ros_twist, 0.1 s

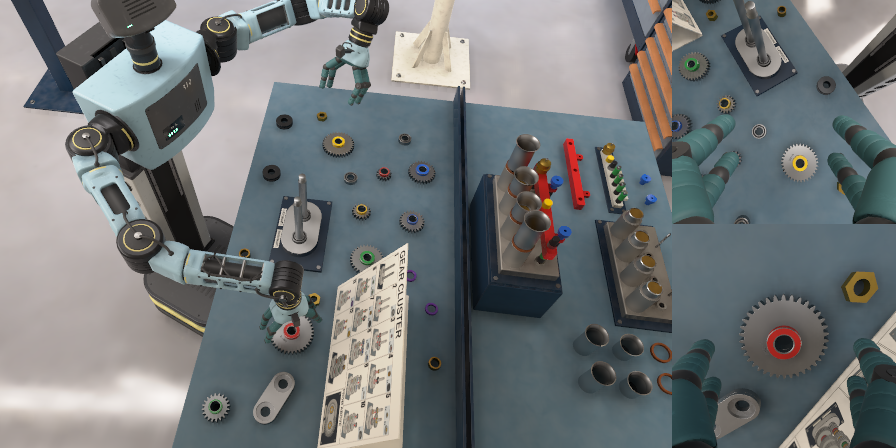R 605 -264 938, 0 0 -100, 59 80 0, 112, tips 19 -66 131, 19 66 131, -19 66 132, -19 -66 131. L 426 288 1164, -8 -50 -87, -99 16 0, 80, tips 19 48 131, 19 -48 131, -19 -49 131, -19 48 131. Base. Camera 908 -653 2113, -25 49 -83, 87 49 3

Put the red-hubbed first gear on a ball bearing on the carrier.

right_twist: {linear: {x: 0.001, y: 0.002, z: -0.018}, angular: {x: 0.00, y: 0.00, z: 0.00}}
right_gripper: {position: 0.112}
right_thumb: {thumb_x: 0.000, thumb_y: 0.000, thumb_z: 0.000}
right_index: {index_x: 0.000, index_y: 0.000, index_z: 0.000}
right_middle: {middle_x: 0.000, middle_y: 0.000, middle_z: 0.000}
right_ring: {ring_x: 0.000, ring_y: 0.000, ring_z: 0.000}
left_twist: {linear: {x: 0.001, y: 0.004, z: -0.001}, angular: {x: 0.00, y: 0.00, z: 0.00}}
left_gripper: {position: 0.080}
left_thumb: {thumb_x: 0.000, thumb_y: 0.000, thumb_z: 0.000}
left_index: {index_x: 0.000, index_y: 0.000, index_z: 0.000}
left_middle: {middle_x: 0.000, middle_y: 0.000, middle_z: 0.000}
left_ring: {ring_x: 0.000, ring_y: 0.000, ring_z: 0.000}
cmd_vel: {linear: {x: 0.000, y: 0.000}, angular: {z: 0.00}}
